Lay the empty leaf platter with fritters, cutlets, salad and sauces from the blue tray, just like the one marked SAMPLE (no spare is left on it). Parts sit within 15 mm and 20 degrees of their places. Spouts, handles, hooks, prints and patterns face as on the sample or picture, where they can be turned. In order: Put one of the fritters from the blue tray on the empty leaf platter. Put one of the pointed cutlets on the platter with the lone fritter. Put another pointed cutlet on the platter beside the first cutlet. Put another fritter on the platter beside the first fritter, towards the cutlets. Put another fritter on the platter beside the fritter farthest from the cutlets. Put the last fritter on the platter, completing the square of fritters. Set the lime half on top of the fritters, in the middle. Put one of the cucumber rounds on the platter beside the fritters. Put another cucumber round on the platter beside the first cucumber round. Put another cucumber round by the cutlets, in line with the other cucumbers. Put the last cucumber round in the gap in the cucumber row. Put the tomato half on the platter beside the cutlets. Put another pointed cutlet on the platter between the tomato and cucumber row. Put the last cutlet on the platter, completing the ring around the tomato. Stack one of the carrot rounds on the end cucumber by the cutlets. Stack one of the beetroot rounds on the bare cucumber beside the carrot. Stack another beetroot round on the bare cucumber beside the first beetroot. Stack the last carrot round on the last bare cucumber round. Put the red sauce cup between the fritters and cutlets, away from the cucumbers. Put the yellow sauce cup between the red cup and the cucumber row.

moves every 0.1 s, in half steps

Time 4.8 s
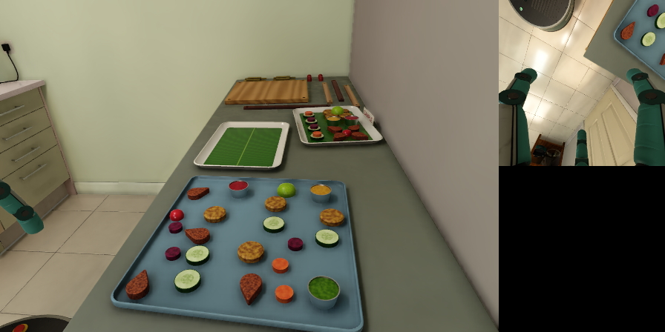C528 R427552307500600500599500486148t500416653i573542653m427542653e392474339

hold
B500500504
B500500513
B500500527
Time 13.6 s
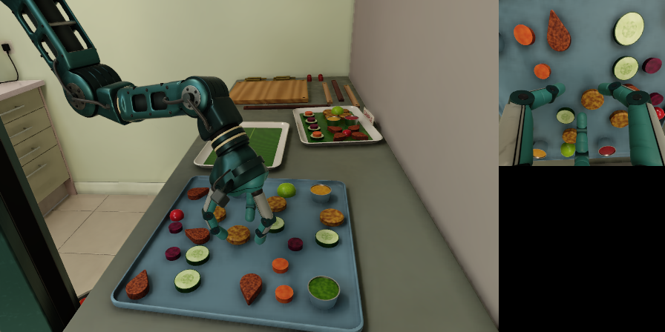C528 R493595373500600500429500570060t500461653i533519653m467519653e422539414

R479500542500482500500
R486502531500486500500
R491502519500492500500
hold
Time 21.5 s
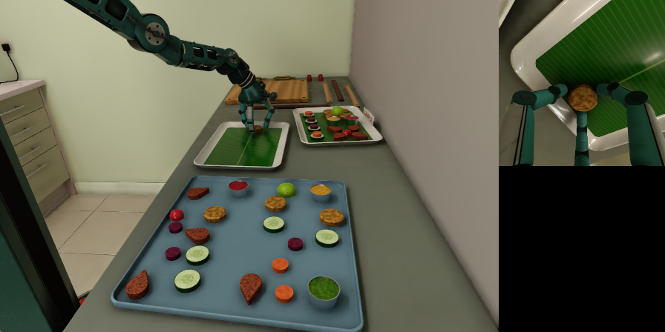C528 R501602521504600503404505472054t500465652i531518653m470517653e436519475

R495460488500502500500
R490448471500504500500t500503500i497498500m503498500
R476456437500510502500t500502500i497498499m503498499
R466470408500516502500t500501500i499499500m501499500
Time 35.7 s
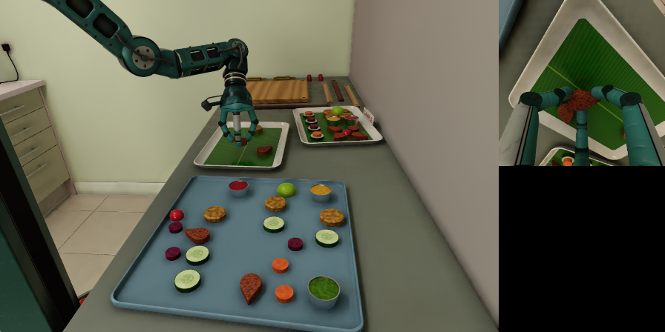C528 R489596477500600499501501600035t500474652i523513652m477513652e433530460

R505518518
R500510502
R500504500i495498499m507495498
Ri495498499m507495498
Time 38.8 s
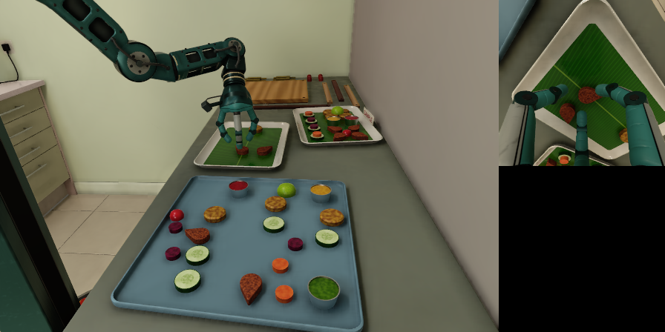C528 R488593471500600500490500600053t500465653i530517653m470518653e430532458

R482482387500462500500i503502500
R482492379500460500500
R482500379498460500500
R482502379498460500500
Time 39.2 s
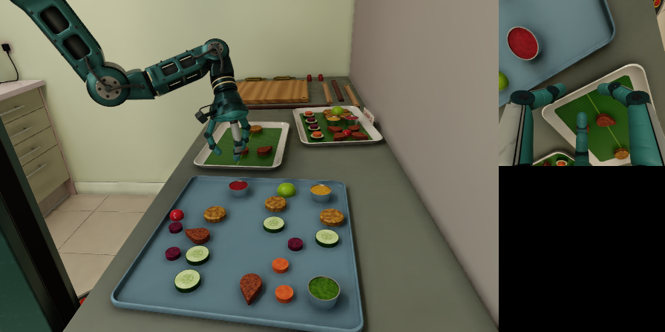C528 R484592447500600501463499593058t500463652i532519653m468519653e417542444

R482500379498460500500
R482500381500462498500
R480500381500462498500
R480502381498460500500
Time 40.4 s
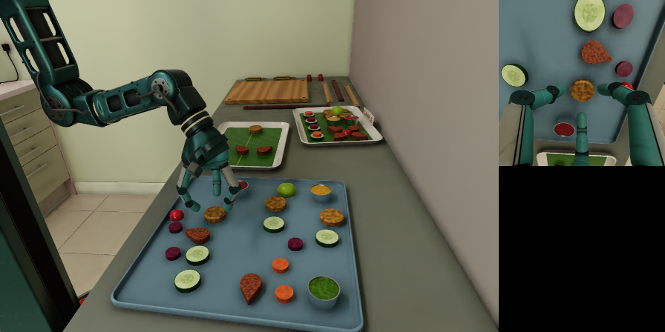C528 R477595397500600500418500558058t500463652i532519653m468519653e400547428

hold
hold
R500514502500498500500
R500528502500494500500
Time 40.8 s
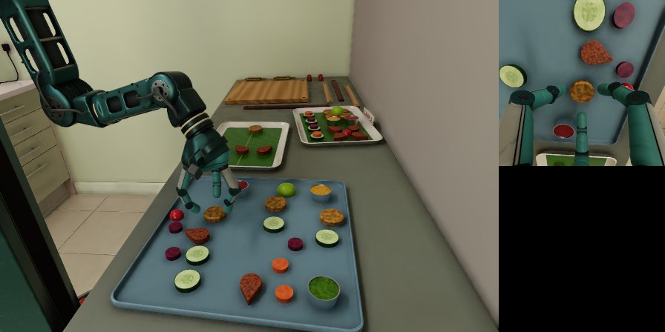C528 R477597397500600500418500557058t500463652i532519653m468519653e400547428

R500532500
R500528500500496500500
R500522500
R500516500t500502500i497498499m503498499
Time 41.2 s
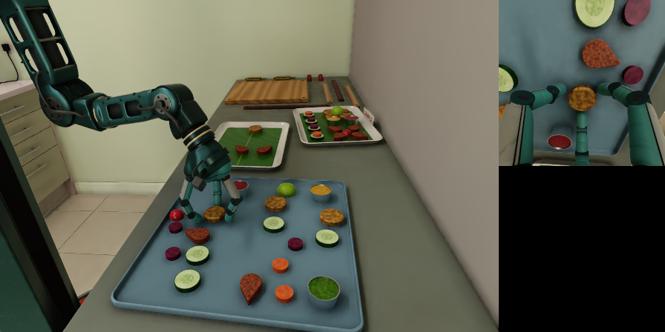C528 R477603397500600500416500555058t500463652i532518653m468519653e400548428

Rt500504500i495497499m505497499
Rt500504500i496497500m505497500
Rt500504500i497498500m504498500
Rt500504500i497498500m504498500
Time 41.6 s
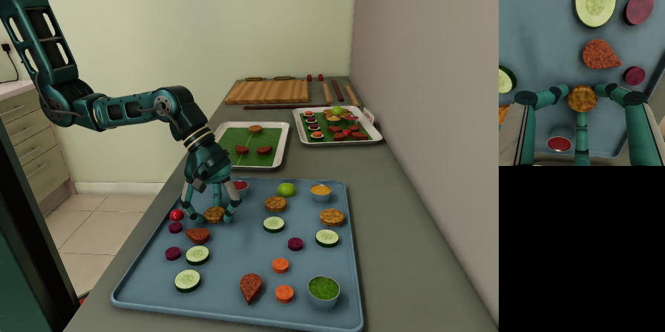C528 R477603397500600500416500555047t500468652i528516652m473516653e400548428

Rt500504500i496498500m505497500
Rt500504500i501500500m501500500
Rt500502499i497498499m503498499
Rt500505498i493496497m508496497
Ri492495497
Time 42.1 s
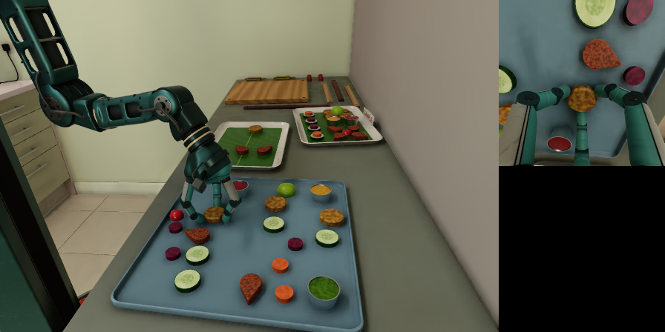C528 R477603397500600500416500555044t500470652i527515652m474515652e400548428

Ri493496498
R500492500
R500480502
R503462512500498500500
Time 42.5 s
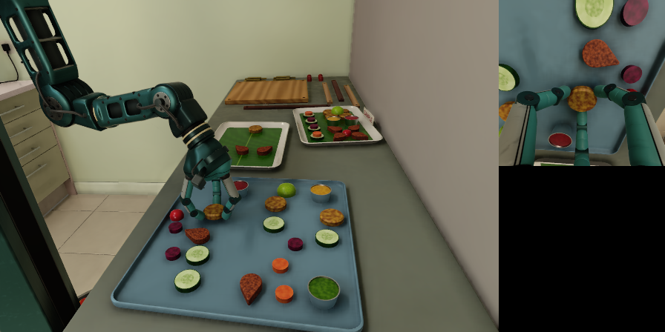C528 R477601397500600500416500555043t500471652i526515652m475515652e400548428

R506450530500494500500
R512452563500490500500
R519466597500484500500
R522482617500480502500
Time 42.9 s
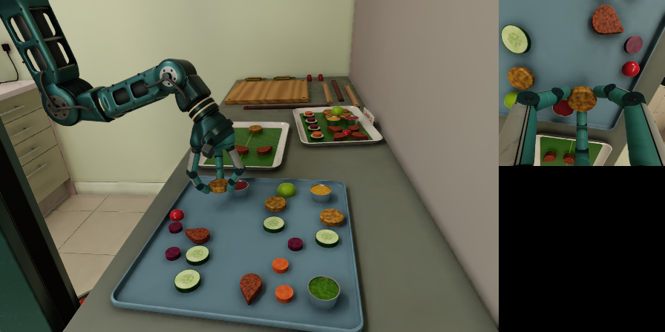C528 R480592412500600500412501547042t500471652i526515652m475514652e400548430

R524494623500478502500
R526498625500478500500
R526500625502478500500
R524500625502480500500
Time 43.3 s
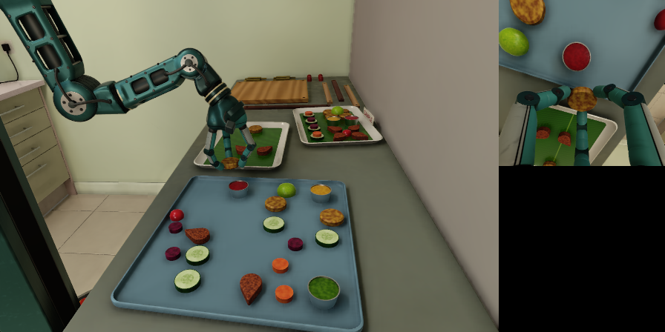C528 R485592438500600499406500533041t500471652i525515652m475514652e403547434

R524500625502480500500
R524500625502478500500
R524500625502478500500
R524500625502478500500
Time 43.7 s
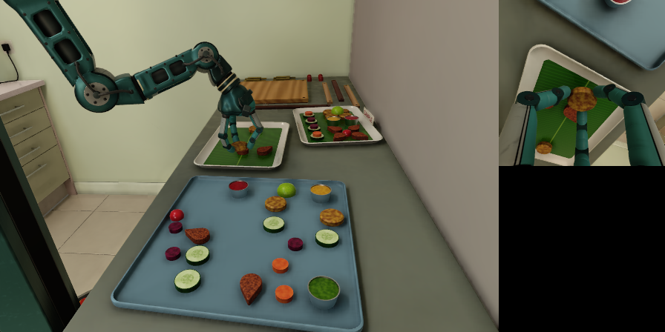C528 R490592464500600500402500519041t500471652i525515652m475514652e411545442

R526498625502478500500
R524498625502478500500
R524500625500480500500
R524504621500480500500
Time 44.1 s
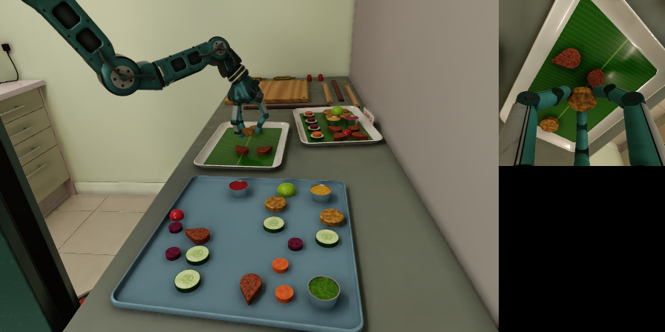C528 R495592489499600499400499503041t500471652i525515652m476514652e421539453

R524508613502480500500
R518516593502484500500
R513520569502488498500
R507522540
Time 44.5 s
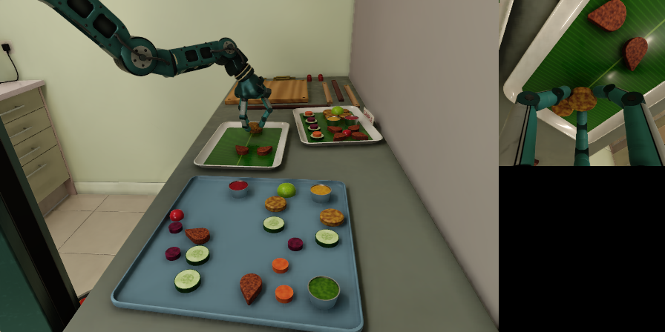C528 R498595507500600499400500493041t500471652i525515652m476514652e429530465

R503518516
R500510504502498500500
R500504500
hold
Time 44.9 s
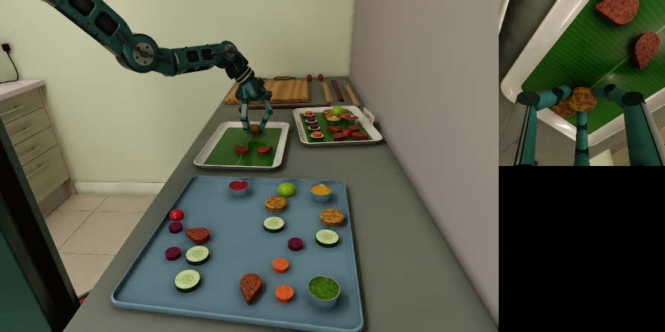C528 R498597508500600500400500491041t500471652i525515652m476514652e430529467

hold
R500510500
R500520500
R498524500
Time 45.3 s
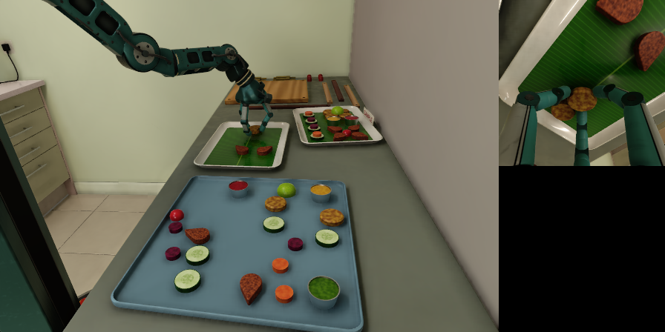C528 R498600508500600500400500491041t500471652i525515652m476514652e430528467

R500520500
R500514500
R500510500t500503500i497497499m504498499
Rt500501500i499499500m501499500
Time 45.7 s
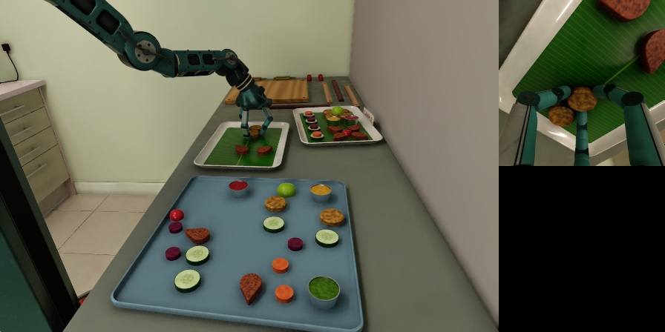C528 R498603508500600500400500492041t500471652i525515652m475514652e431528467

Rt500499500i501500500m499500500
Rt500499500i501501500m499501500
Rt500498500i502501500m498501500
Rt500497500i502501500m498501500
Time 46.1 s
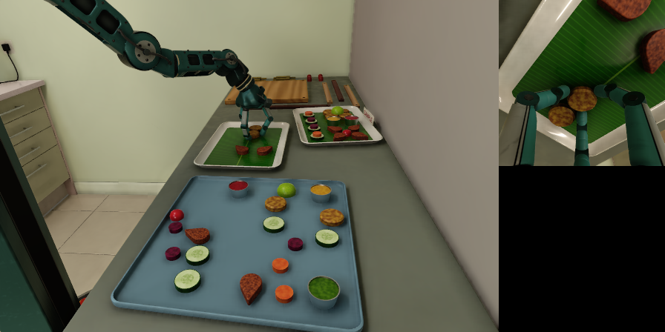C528 R498603508500600500400500492046t500469652i527516652m473515652e431528467

Rt500497500i502501500m498501500
Ri502501500m497502500
Rt500498500i502501500
hold
Ri501501500m499501500
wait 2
R500490500
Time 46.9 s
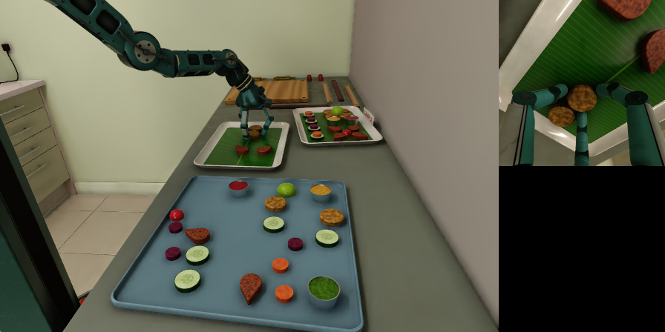C528 R498603508500600500400500492053t500465652i530517652m470517653e431528467

R500478498
R501460490500502500500
R504450472500506500500t500498500i501501500m499501500
R508454433500512500500
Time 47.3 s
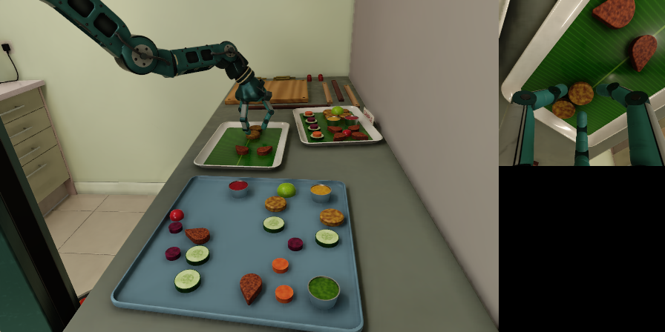C528 R499596506500600500400500493054t500465652i530518652m470518653e429530465

R511470397500516500500
R514486375498520502500
R515496369498522502500
R515500369500522500500
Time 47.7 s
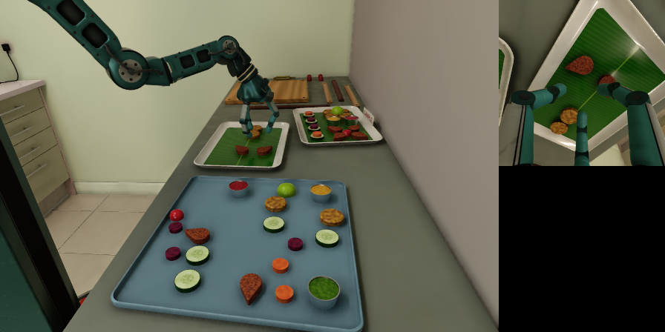C528 R501592483500600500400500507056t500463652i531518652m469518653e426536453

R513502369500522500500
R513500369498522500500
R515500369498522500500
R515500369498520500500
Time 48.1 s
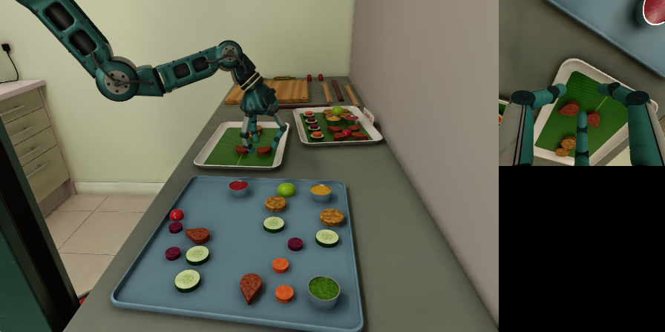C528 R504592456500600500402500522056t500463652i531518652m469518653e424540442

R515500369500520500500
R513500369500522500500
R513500369498522500500
R516502373498520500500
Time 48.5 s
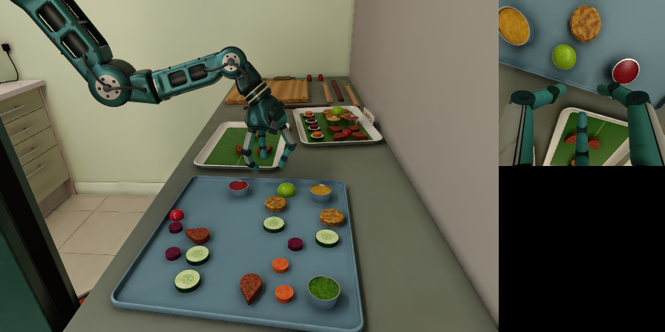C528 R507592428500600501407499537056t500463652i531518652m469518653e425539433

R514504379498520498500
R511510399498518498500
R509512423498514500500
R505514454
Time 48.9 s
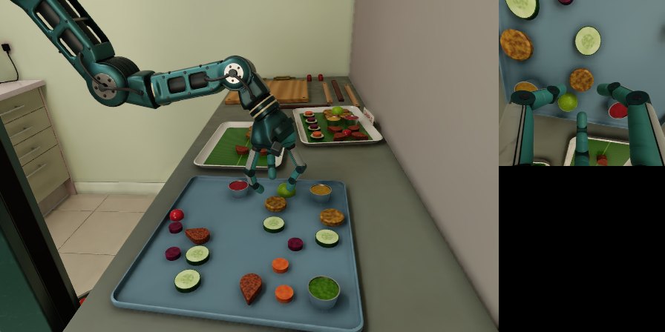C528 R510594407500600500412500548056t500463652i531518652m469518653e429537426

R503514478500502500500
R499510492
hold
hold
hold
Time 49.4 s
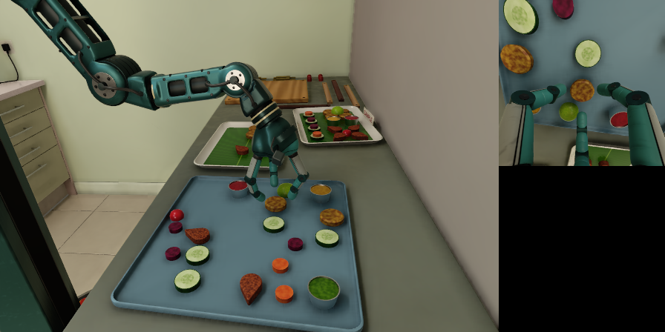C528 R510595404500600500413500549056t500463652i531518652m469518653e430536424

hold
hold
Re498512502
R500498500e500520502
Re500524500
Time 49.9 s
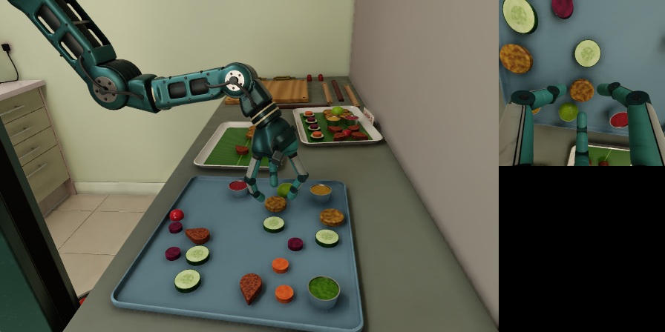C528 R510595404500600500413500549056t500463652i531518652m469518653e430538425

Re500524500
Re502528500
R500498500500502500500e502532500
Re504536500
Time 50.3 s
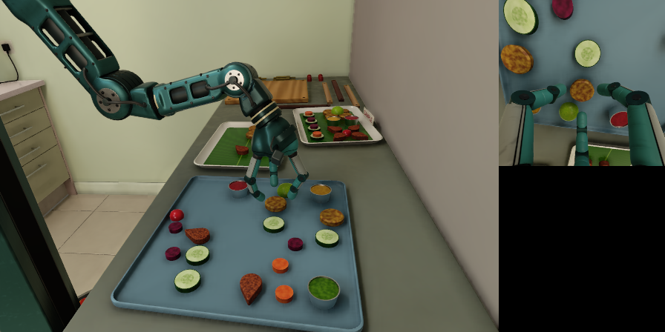C528 R510595404500600500413500550056t500463652i531518652m469518653e430544424

Re506538500
Re508538499
Re508538499
Re510538499
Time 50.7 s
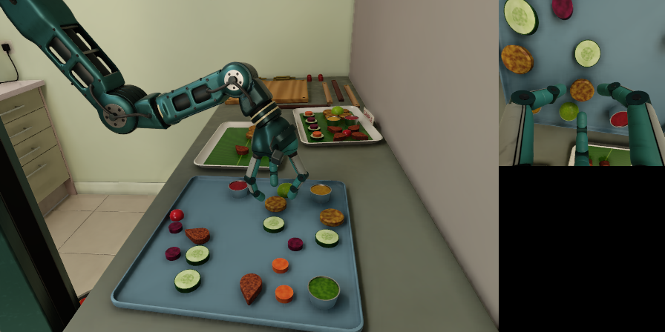C528 R510595404500600500413500550056t500463652i531518652m469518653e431552424

Re510538499
Re512536499
Re512536497
R500500502e514536497
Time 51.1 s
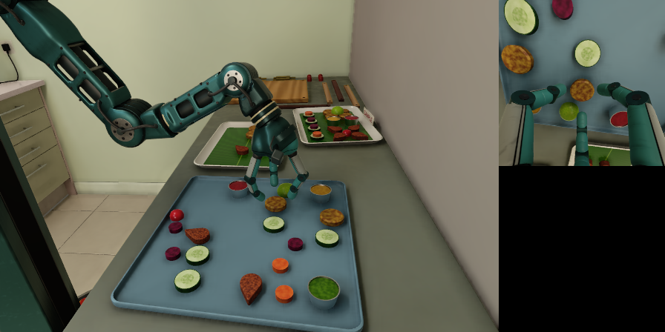C528 R510595404500600500413500550056t500463652i531518652m469518653e434560424

Re514536497
R500500500e514532497
Re514528497
R500500500e512524497
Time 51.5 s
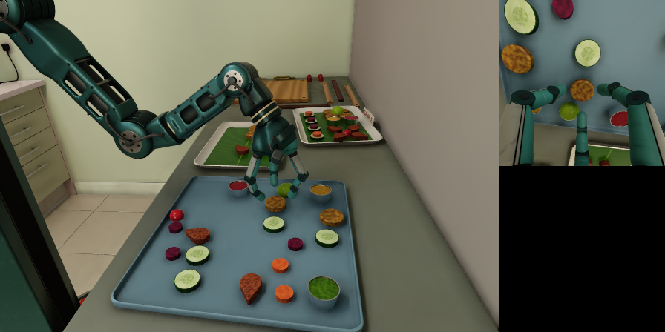C528 R510595404500600500413500550056t500463652i531518652m469518653e437567423

R500502500e510520499
Re508516499
hold
R500502500e504508500
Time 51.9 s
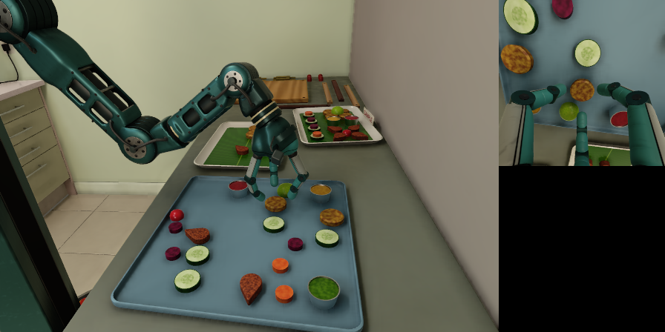C528 R510595404500600500413500550056t500463652i531518652m469518653e438570423

Re502506500
hold
hold
hold
